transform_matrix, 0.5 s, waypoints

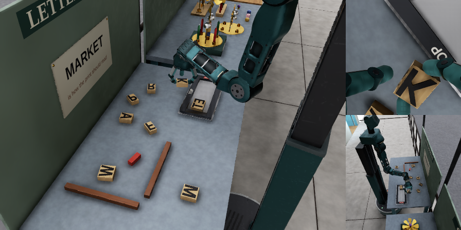R 433 -195 922, 14 -22 -97, -49 83 -26, 46, tips 0 -23 150, 31 18 152, -31 18 152. Base. Camera -52 845 1674, 34 -68 -65, -88 -48 4
matrix: -0.860 -0.490 0.138 0.433 -0.509 0.833 -0.215 -0.195 -0.010 -0.256 -0.967 0.922; gripper: 0.046; thumb: 0.000 -0.023 0.150; index: 0.031 0.018 0.152; middle: -0.031 0.018 0.152
base: 0.000 0.000 0.000

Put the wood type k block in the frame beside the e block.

matrix: -0.978 -0.198 0.060 0.325 -0.207 0.945 -0.254 -0.183 -0.007 -0.260 -0.965 0.913; gripper: 0.032; thumb: 0.000 -0.023 0.149; index: 0.019 0.011 0.149; middle: -0.019 0.010 0.149
